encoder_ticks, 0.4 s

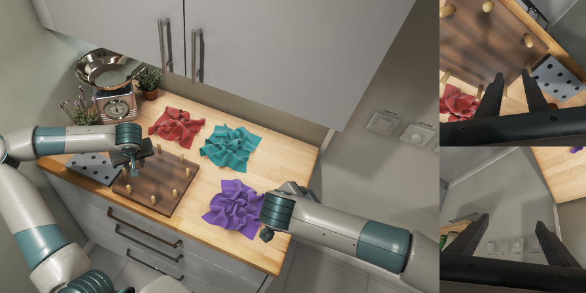R joints 143 30 -105 129 -84 100 -53, 510 -195 317, 60 -39 -70, 60 79 7, 89. L joints 130 65 -117 127 -88 93 -74, 500 402 134, 20 22 -96, -74 67 -1, 35. Torso joints 650. Base. Camera 19 -74 1092, 57 20 -79, 41 -91 6
3677,2388,859,3511,1095,3183,1448,89,3531,2783,720,3492,1051,3107,1206,35,650,0,0,2048

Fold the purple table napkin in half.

3606,2336,834,3432,1210,3163,1600,77,3504,2662,748,3486,1142,3063,1364,34,650,0,0,2048
